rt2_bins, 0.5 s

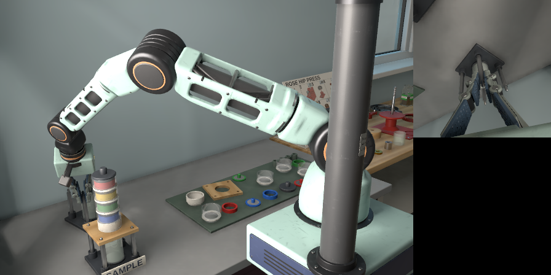R 663 280 890, 40 -18 -90, 40 92 -1, 11. Base. Camera -412 620 1436, 76 -55 -34, -60 -80 -3

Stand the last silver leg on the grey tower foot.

0 127 128 116 128 128 128 240 128 128 128
